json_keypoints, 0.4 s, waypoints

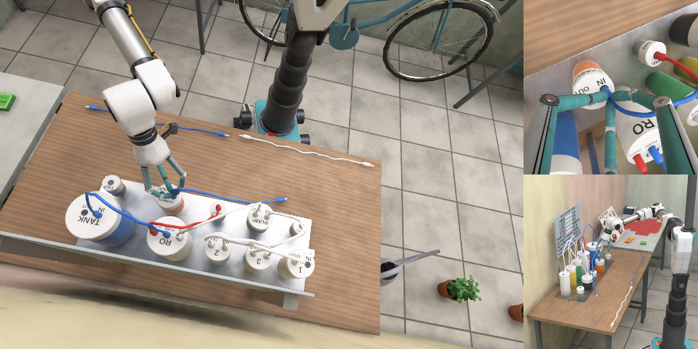R 542 -481 148, 34 13 -93, 87 33 36, 5, tips 0 -11 198, 7 3 200, -7 3 200. Base. Camera 808 -358 909, -36 17 -92, 13 98 13
{"arm": {"points": [501.9, -496.0, 260.0, 531.6, -484.7, 143.7, 553.1, -476.4, 152.6], "thumb": [0.0, -11.3, 197.8], "index": [7.1, 3.1, 199.6], "middle": [-6.5, 3.1, 199.6]}, "base": [0.0, 0.0, 0.000]}

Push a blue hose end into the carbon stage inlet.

{"arm": {"points": [496.9, -499.5, 243.1, 527.7, -487.3, 127.3, 545.1, -480.6, 134.4], "thumb": [0.0, -8.0, 197.2], "index": [-3.5, -2.2, 195.5], "middle": [3.6, -2.3, 195.5]}, "base": [0.1, -0.1, 0.000]}
